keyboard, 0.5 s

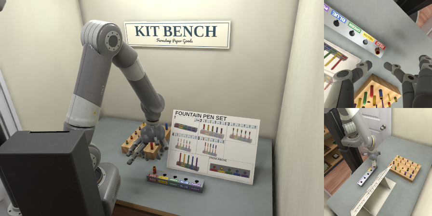R -93 758 984, -8 100 0, -98 -8 -20, 31, tips 0 -28 176, 30 113 166, 0 26 178, -30 114 166. Base. Camera 875, -3 45 89, 100 6 0

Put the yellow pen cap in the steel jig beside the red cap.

> a21 r16 w110 e47 l1 z2 index 0 7 -6 ring 0 4 -4
